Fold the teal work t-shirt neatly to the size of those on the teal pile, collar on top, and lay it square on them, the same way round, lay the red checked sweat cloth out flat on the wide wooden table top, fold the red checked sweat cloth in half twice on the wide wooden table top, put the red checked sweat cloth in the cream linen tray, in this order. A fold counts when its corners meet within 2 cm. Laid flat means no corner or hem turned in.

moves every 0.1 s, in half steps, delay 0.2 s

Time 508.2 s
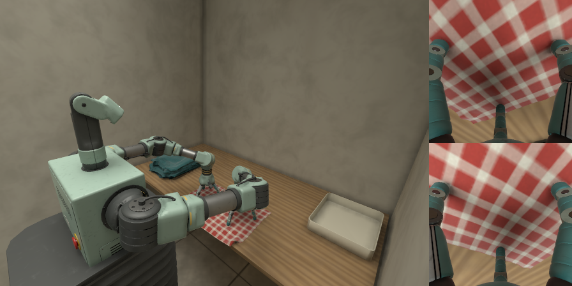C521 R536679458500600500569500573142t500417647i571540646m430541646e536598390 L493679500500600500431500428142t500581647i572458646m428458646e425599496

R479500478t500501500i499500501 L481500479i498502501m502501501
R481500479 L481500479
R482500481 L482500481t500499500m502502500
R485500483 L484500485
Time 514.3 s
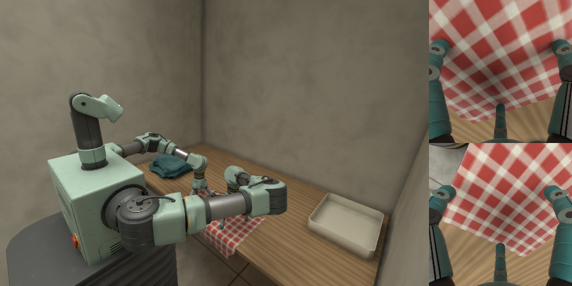C521 R524669442497600506559497581131t500425648i563537649m437536648e545590373 L483679490500600500431500428142t500582646i571459646m429459646e417596500

R492476465517466504500t500505500i494497501m506497501 Li499500501
R493476464519464502500t500504499i498499499m502499499
R493476461522464502500t500503499
R494478459522464502500t500502499i500500498m500500498
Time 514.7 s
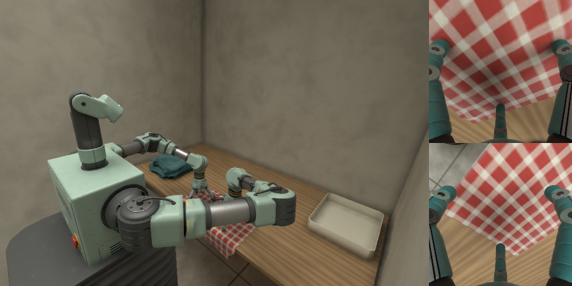C521 R523665437493599514544490589129t500427647i563536648m438536648e548591364 L483679490500600500431500428142t500582646i571459646m429459646e417596500

R496478461522464502500t500499500i501500500m500500499
R496482461521464499500t500503501i494496501m506496501
R496482461521464499500t500502500i497498500m503498500
R496484458523466498500i497498501m504498501
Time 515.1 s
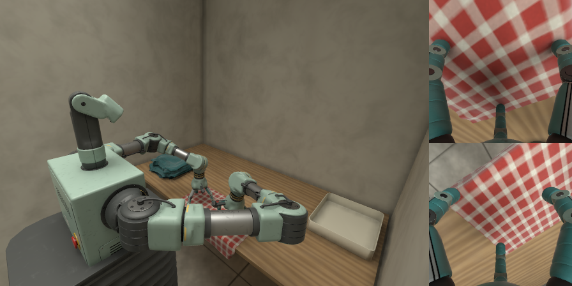C521 R522662431488596524525479595123t500431646i561535647m440535646e550593351 L483679490500600500431500428142t500582646i571459647m429459646e417596500

R496486458523466498500t500506501i493496501m508495501 Lm502500501
R497488456524466496500t500503500i498499499m502499500 Lt500500501
R497492456524466496500t500502500m500500499
R498494455525466495500i501501499m501500499 Li499500500
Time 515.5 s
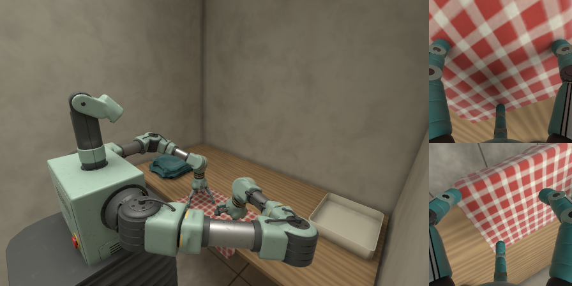C521 R522659425483593534505466594113t500434647i556532648m445532647e550595337 L483679490500600500431500428142t500582646i571459647m429459646e417596500

R498498455523468493500t500505500i494497500m508496500
R498498455525468492500t500502500i499500500m500500499 Lt500499500
R500500456525468492500t500504500i494497500m504497500
R501502454526468490500t500501500i498499500m499500500
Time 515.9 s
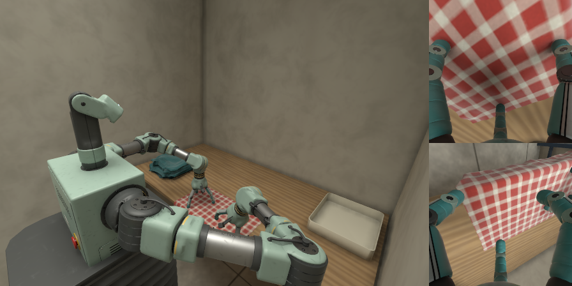C521 R521658418479588543486454587106t500438647i554531647m449530647e547597324 L483679490500600500431500428142t500582647i571459647m429459647e417596500

R501508454526470490500i497498500m503498500
R502510456527470489500t500506500i493496500m509495500
R501512457527470489500t500501500i500499500m501500500 Li500499500
R501514457527470489500t500505500i495497500m505497500 Lt500499500
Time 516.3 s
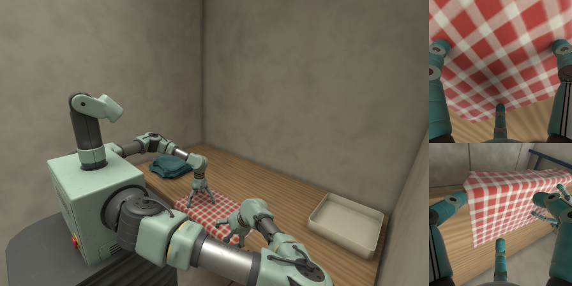C521 R522659410475582551468443576100t500440647i550529647m451528647e544598311 L483679490500600500431500428142t500582647i571459647m429459647e417596500

R501516457529470487500t500501500i501500500m497501500
R503518458529472487500i496498500m503498500 Lm501501501
R503522458530472486500t500505499i491495499m508496499
R503524461530474486500t500500499i499500500m501500500
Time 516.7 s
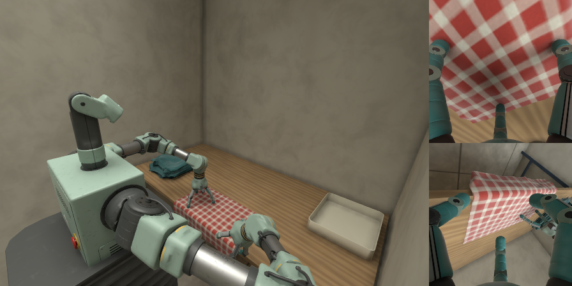C521 R522661403471575559452435559090t500445647i546526647m456526647e539598300 L483679490500600500431500428142t500582646i571459646m429459647e417596500

R503528461531474484500t500505500i496498500m504498500 Li500500501
R503528464531474484500i502501500m498501500 Lm501501500
R505532465531476481500 Li499501501
R505534468531476481500t500503500i501500500m499500500
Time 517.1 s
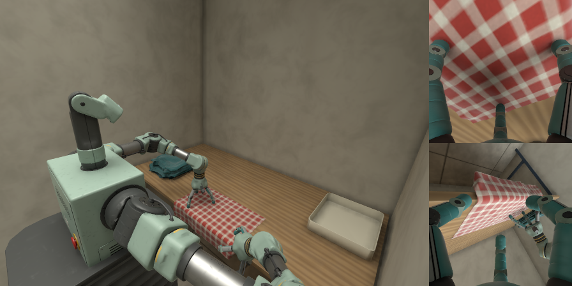C521 R522665397467567567439431539083t500447646i542524647m459524647e535598293 L483679490500600500431500428142t500582646i571458647m429459647e417596500

R507536469531478481500t500503500i495497500m505497500
R507536472531478481500t500503500i498499500m502499500 Li499501500
R504532480527482483500t500504500i495498500m504497500
R503524487521486486500t500501500i500501500m499500500 Li498501500
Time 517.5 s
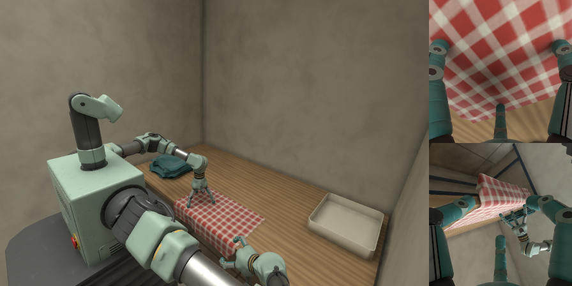C521 R524671391464558573428433518079t500452647i541524647m459524647e532599290 L483679490500600500431500428142t500582646i572459647m429459647e417596500

R501518493517490488500i501500500e491534495
R502516491516492490500t500501500i500499500m500501500e485542490
R500522490517490488500i500499500m501500500e474560484
R506528487523488485500i499500500e467572484
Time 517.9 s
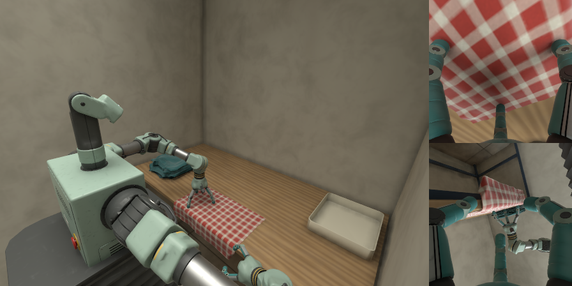C521 R525676388462551577422438502074t500455647i539523647m461522647e532602290 L483679490500600500431500428142t500582646i571459646m429459646e417596500

R507536488528486481500t500502500i497499500m503498500e460586486
R510540488532486480500t500506499i492496499m508495499e458592492
R511540493533486478500t500501500i499499500m501499500e456596500
R511538499533486478500t500505499i494497499m505497499e457596509 Li499501501
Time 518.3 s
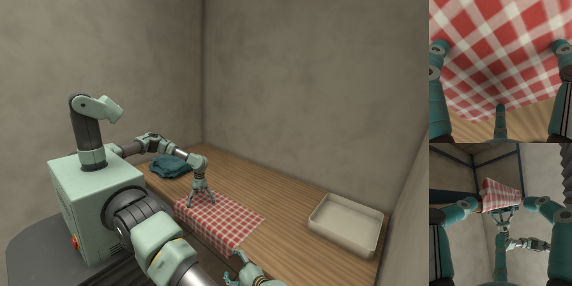C521 R526680387460545580417445490072t500456647i538522647m462522647e527613287 L483679490500600500431500428142t500582646i571459646m429459646e417596500

R512536504533486478500t500502500i499500500m500500501e456598519
R512534510533488478500t500504499i495497499m505497499e456598529
R513532513533490478500t500502501i500499501m501500501e457596537 Lt500499501m502500501
R513528519530490478500t500503500i496497500m504498499e459592544
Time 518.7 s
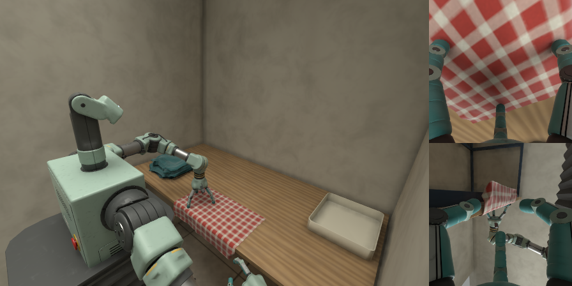C521 R528687386458534584413460473061t500461646i533519646m467519646e519628287 L483679490500600500431500428142t500582646i571459647m429459646e417597500

R512526520529492480500t500502501i500500501m500500501e463586549
R512522523526494480500t500503499i496498499m504497499e467576553
R514518521525494482500t500502500i499500500m501499500e473564555
R512514520521496484500t500504499i495497499m505497499e480552553
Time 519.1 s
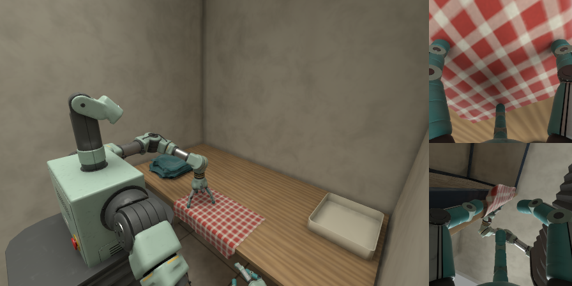C521 R530692389457524587411477462055t500464646i530517646m470518646e512644294 L483679490500600500431500428142t500582647i571459647m429459647e417597500

R510512519519496487500t500502501i499499501m501500501e484544551 Lm501501500
R507510516517498488500t500502500i496498500m504498500e486536546
R506508515513498490500t500502501i499500501m501500501e489532542
R502506510511498493500t500503499i496498499m504498499e489526535
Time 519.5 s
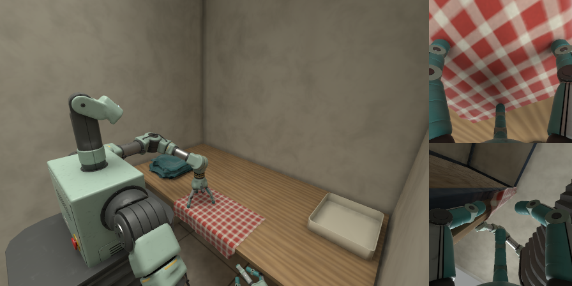C521 R533695392456516588410491457047t500468646i527516646m473516646e508653302 L483679490500600500431500428142t500582647i571459647m429459647e417596500

R502502507507498495500t500501500i501500500m499500500e493520528 Lt500500499
Ri501500500m499500500
R499498502 Li499500501
hold
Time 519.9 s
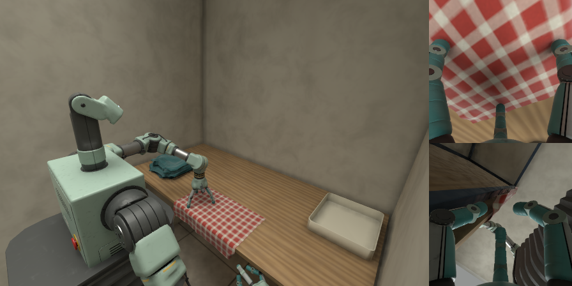C521 R534697394456512589410499456042t500470646i525514646m475515646e506658308 L483679490500600500431500428142t500582647i571459647m429459646e417597500

Lt500500501
Li498500500
R497498500 Lm500500501
hold
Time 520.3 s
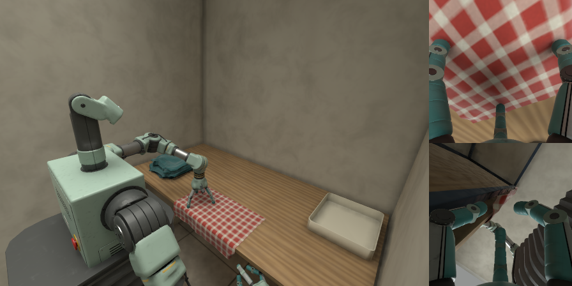C521 R534697394456512589411499455044t500470646i526515646m474515646e506659309 L483679490500600500431500428142t500582646i571459647m429459646e417597500

Li499500500
Lt500499500
hold
hold
Lt500499500m501501500
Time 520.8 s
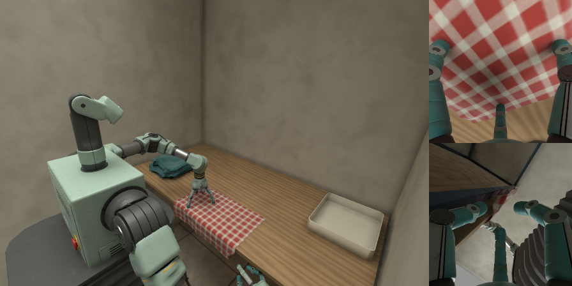C521 R534697394456512589411499455044t500470646i526515646m474515646e506659309 L483679490500600500431500428142t500582647i571459646m429459647e417597500

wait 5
Lm502501500
Li499501501
hold
hold
hold
Lt500499501m500500501
hold
hold
hold
hold
Lt500499500
